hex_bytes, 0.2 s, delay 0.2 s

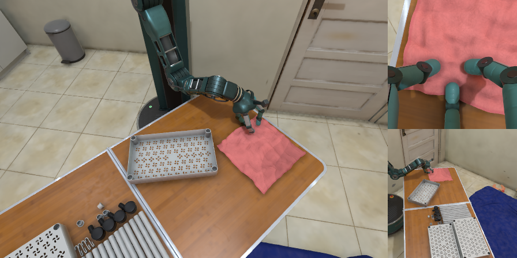R 219 686 511, 40 87 -29, -87 27 -41, 30, tips 0 -26 152, 22 13 152, -16 9 149. Camera 1394, -2 81 59, 100 3 0

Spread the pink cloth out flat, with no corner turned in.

84E7C9738800800800BB08008008008008008007E680F80A
